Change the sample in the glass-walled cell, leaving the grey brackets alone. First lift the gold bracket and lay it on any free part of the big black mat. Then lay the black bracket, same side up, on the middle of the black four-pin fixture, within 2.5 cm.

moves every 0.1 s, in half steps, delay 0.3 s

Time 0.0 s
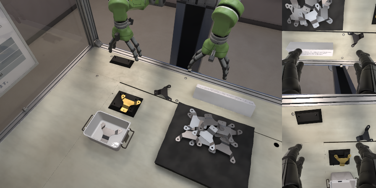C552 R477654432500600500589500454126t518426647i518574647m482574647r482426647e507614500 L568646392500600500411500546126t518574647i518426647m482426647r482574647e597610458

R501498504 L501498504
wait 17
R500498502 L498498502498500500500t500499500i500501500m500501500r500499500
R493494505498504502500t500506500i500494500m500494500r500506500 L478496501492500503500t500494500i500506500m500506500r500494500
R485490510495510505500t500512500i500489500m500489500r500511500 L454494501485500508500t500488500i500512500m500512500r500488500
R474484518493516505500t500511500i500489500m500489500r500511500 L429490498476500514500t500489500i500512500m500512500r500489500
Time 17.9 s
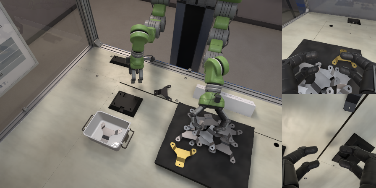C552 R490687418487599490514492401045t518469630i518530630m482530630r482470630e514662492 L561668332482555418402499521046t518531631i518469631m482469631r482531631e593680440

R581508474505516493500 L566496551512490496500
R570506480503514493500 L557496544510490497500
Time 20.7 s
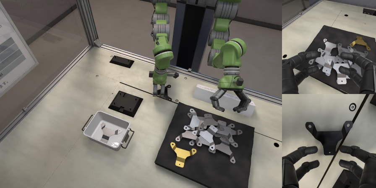C552 R517700407495600501494500400045t518469630i518530630m482530630r482470630e526661480 L585667350493564424400500510046t518531631i518469631m482469631r482531631e603684449

hold
Ri500501501
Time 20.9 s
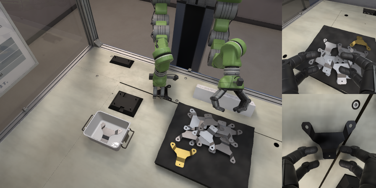C552 R517703407494600501494500400045t518469630i518530630m482530630r482470630e526663481 L585667350493564424400500509046t518531631i518469631m482469631r482531631e603684449

Rt500500501
hold
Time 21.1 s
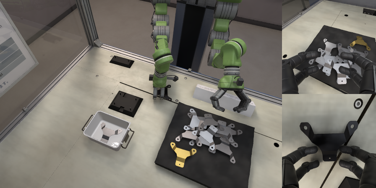C552 R517705407494600500494500400045t518469630i518530630m482530630r482470630e526664481 L585667351493564424400500509046t518531631i518469631m482469631r482531631e603684449

Rt500506501i500497501m500496500r500504500
Rt500511500i500491501m500490500r500510500
Rt500512500i500489501m500488500r500512500
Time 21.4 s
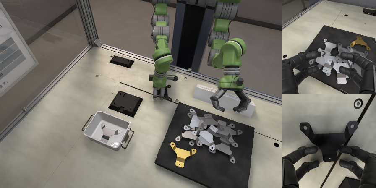C552 R517705407495600500494500400045t518469630i518530630m482530630r482470630e526664481 L585667350493564424400500509046t518531631i518469631m482469631r482531631e603684449

Rt500509500i500489501m500489500r500511500
Rt500500498i500493497m500494496r500506496
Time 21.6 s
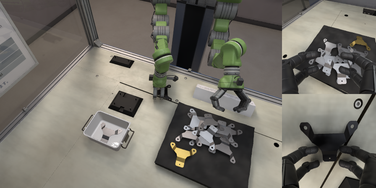C552 R518705407495600500494500400041t518472630i518529630m482529630r482471630e526664481 L585667351493564424400500509046t518531631i518469631m482469631r482531631e603684449

Rt500507494i500482490m500486490r500514490
Rt500514490i500473482m500479484r500521484
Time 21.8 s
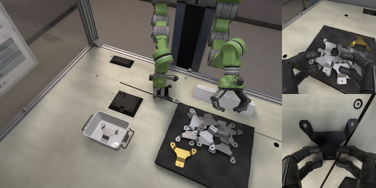C552 R518705407495600500494500400030t518478631i518524630m482521631r482479631e526664481 L585667350493564424400500509046t518531631i518469631m482469631r482531631e603684449

Ri500476485m500483489r500517489
R499498504t500521491i500472485m500486495r500513495
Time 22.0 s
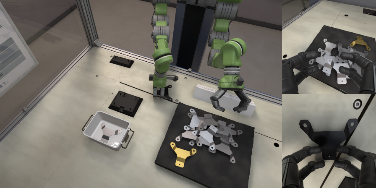C552 R518705407495600500494500400030t518477630i518523630m482517628r482484628e526664481 L585667350493564424400500509046t518531631i518469631m482469631r482531631e603684449

R499494504i500472486m500487496r500512497
R498488502t500519492i500473487m500489496r500511496
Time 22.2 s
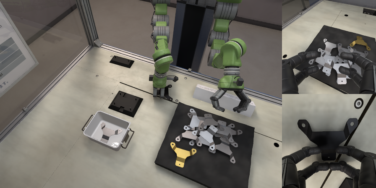C552 R518705407495600501494500400027t518478628i518521628m482507621r482494621e526664481 L585667350493564424400500509046t518531631i518469631m482469631r482531631e603684449

R498480502t500517491i500475487m500491494r500509495
R498468502t500513493i500479490m500495497r500505497
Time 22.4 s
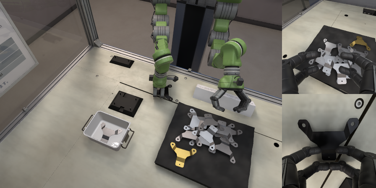C552 R518705407495600501494500400027t518479629i518521628m482506623r482494623e526664481 L585667350493564424400500509046t518531631i518469631m482469631r482531631e603684449

R501456504t500509495i500485494m500501500r500499501e498458498 Le498500498
R501446504t500505498i500491498m500506503r500494504e498448498 Le499500496
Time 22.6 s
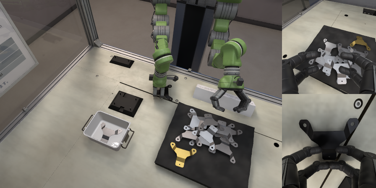C552 R517704407494600501494500400027t518479631i518522630m482506625r482494625e526664481 L585667350493564424400500509046t518531631i518469631m482469631r482531631e603684449

R501440504t500503499i500495499m500509504r500490505
R499452504i500496499m500508504
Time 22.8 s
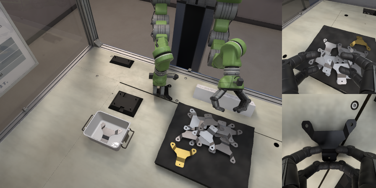C552 R517701407494600501494500400027t518479631i518522630m482506625r482494625e526662480 L585667350493564424400500510046t518531631i518469631m482469631r482531631e603684449

R499470504t500504498i500494498m500505502
Rt500505497i500492497m500501500r500500499
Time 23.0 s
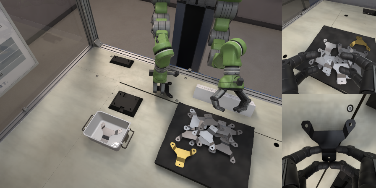C552 R517695407494600500494500400028t518478631i518522631m482509627r482491627e526656481 L585667350492564424400500510046t518531631i518469631m482469631r482531631e603684448

Rt500507496i500489495m500496498r500504498
Rt500510495i500486493m500492496r500507496
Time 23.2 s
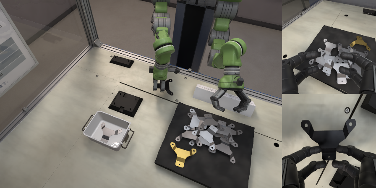C552 R517690407494600500494500400029t518477632i518523632m482514629r482486629e526652480 L585667350493564424400500509046t518531631i518469631m482469631r482531631e603684448

R496498501500496498500t500513494i500480490m500488494r500511494
R490496497498488498500t500513494i500480490r500510495
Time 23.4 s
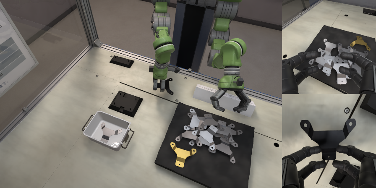C552 R517690407494600501494500400029t518477631i518523631m482515629r482485629e526651480 L585667350493564424400500509046t518531631i518469631m482469631r482531631e603684448

R478494491496480499500m500495497r500505497
R470490486492472499500t500511495i500482491m500498499r500502499
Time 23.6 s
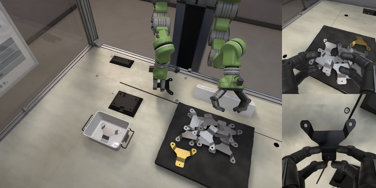C552 R517690407494600501494500400028t518478630i518522631m482512627r482488627e526651480 L585667350493564424400500509046t518531631i518469631m482469631r482531631e603684448

R465488483490466499500t500510495i500484492m500499500r500501500
R465490483492464501500t500509496i500486493m500501501r500499501
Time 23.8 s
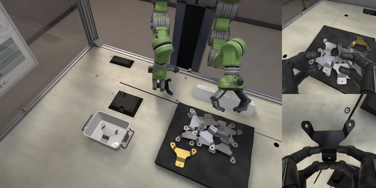C552 R516690406495600500499500400028t518478630i518522631m482507625r482493625e526650480 L585667350493564424400500509046t518531631i518469631m482469631r482531631e603684448

R465488483492464501500t500507497i500487495m500503502r500497502
R465488483490464501500i500489495m500504502r500496502
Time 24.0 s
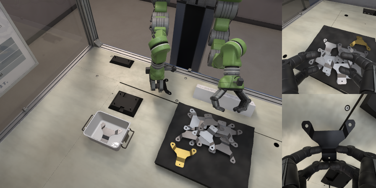C552 R513689404496600496510497401028t518478631i518522631m482507625r482493625e524650480 L585667350493564424400500510046t518531631i518469631m482469631r482531631e603684448

R465490483490462501500t500506497i500490496m500504502r500496502
R465490483490462503500
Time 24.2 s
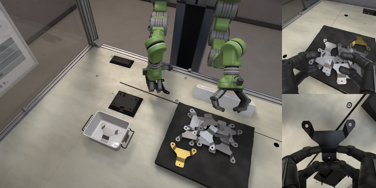C552 R509688401496600493524494403028t518478631i518522631m482507626r482493626e522650479 L585667350493564424400500510046t518531631i518469631m482469631r482531631e603684448

R465490483490464503500
R467490483490464503500r500501500
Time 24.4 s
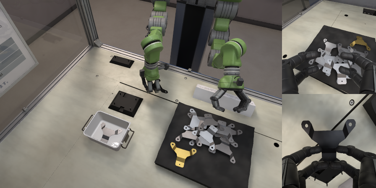C552 R506687399497599489536491407028t518478631i518522631m482509627r482490627e520649478 L585667350493564424400500510046t518531631i518469631m482469631r482531631e603684448

R467490483490464503500t500508496i500488495m500499499r500502499
R467490484489464506500i500487494m500498498e480488499 Le499500496
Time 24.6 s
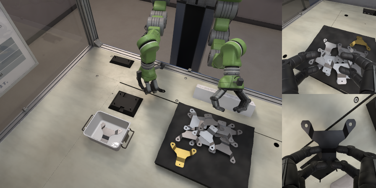C552 R502686397497599486549489414028t518478631i518522631m482511628r482489628e518649478 L585667350493564424400500510046t518531631i518469631m482469631r482531631e603684448

R465492485489466506500t500509496r500502499
R467494484491466505500i500486494m500498499r500502499
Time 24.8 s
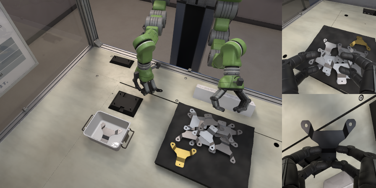C552 R499685394498598483560487421029t518478631i518522631m482511628r482489628e516648478 L585667350493564424400500510046t518531631i518469631m482469631r482531631e603684448

R467494484491464507500
R470494486489464508500
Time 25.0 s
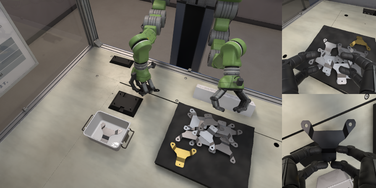C552 R495684392498598479570486430028t518478631i518522631m482510626r482490627e514647477 L585667350492564424400500510046t518531631i518469631m482469631r482531631e603684448

R470496486489466508500
R468496486489466510500t500508496i500487494r500499500
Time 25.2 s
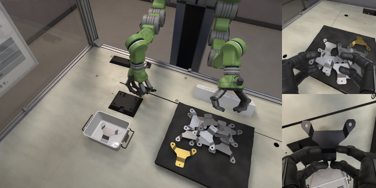C552 R492684390500597476579486440028t518478631i518522631m482509626r482491626e511645477 L585667350493564424400500510046t518531631i518469631m482469631r482531631e603684448

R470496486489466510500m500501501
R470498486489464510500i500488495r500498501
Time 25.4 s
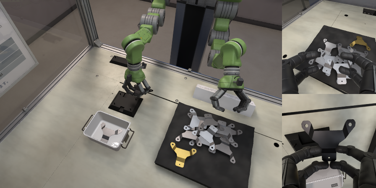C552 R489684389500596473585486449028t518478631i518522631m482509626r482492626e510645477 L585667350493564424400500510046t518531631i518469631m482469631r482531631e603684448

R470496486488466512500
R470498488488466512500t500507497m500501501
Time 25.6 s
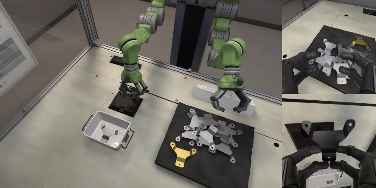C552 R485683386500595469592488463028t518478631i518522631m482508626r482491626e508644477 L585667350493564424400500510046t518531631i518469631m482469631r482531631e603684448

R470500490490468512500e481504497
R473500492491472509500
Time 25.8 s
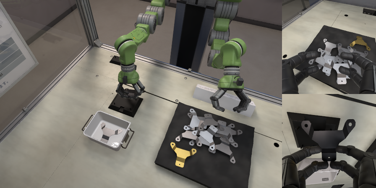C552 R482683384501594466597490476028t518478631i518522631m482509626r482490626e506643477 L585667350493564424400500510046t518531631i518469631m482469631r482531631e603684448

R481498493491478509500
R485498496493482507500
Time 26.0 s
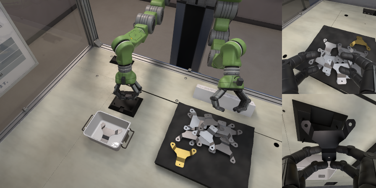C552 R479683382502593462599494489028t518478631i518522631m482509627r482490627e504643477 L585667350493564424400500510046t518531631i518469631m482469631r482531631e603684448

R490498501495488505500t500506497i500491496m500503501r500497501
R496498503t500504498i500494497m500506502r500495502
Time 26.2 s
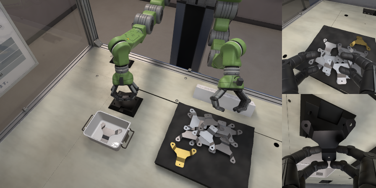C552 R476684381502592460600497498028t518478631i518522631m482509627r482490627e502643477 L585667350493564424400500510046t518531631i518469631m482469631r482531631e603684448

Rm500505502
Rt500505498i500492497m500502501r500498501
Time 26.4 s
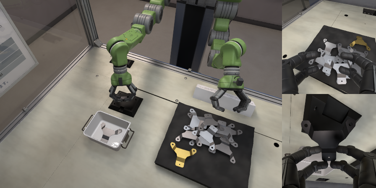C552 R474684380503591458600499505028t518478631i518522631m482510627r482490627e501643477 L585667350493564424400500510046t518531631i518469631m482469631r482531631e603684448

Rt500506497i500491496m500499499r500501499
Ri500490496m500498499r500503499
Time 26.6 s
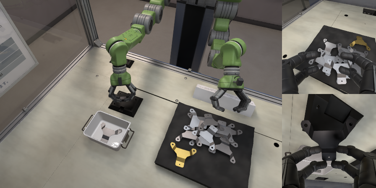C552 R474683380503590457600500506029t518477631i518523631m482513628r482487628e500643477 L585667350493564424400500510046t518531631i518469631m482469631r482531631e603684448

Rt500507497i500489496m500498499
R503498508i500489495m500498499
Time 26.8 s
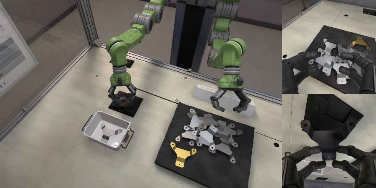C552 R474684380503590457600500506029t518477631i518523631m482514628r482486629e501643477 L585667350493564424400500510046t518531631i518469631m482469631r482531631e603684448

hold
hold
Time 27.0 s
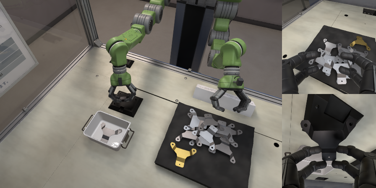C552 R474684380503590457600500506029t518478631i518523631m482513628r482487628e501643477 L585667350493564424400500509046t518531631i518469631m482469631r482531631e603684448

hold
R501510504
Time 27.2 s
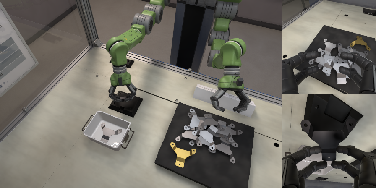C552 R474683380503590457600500506029t518478631i518522631m482512627r482488628e501644477 L585667350493564424400500509046t518531631i518469631m482469631r482531631e603684448

R501522504
R500532502
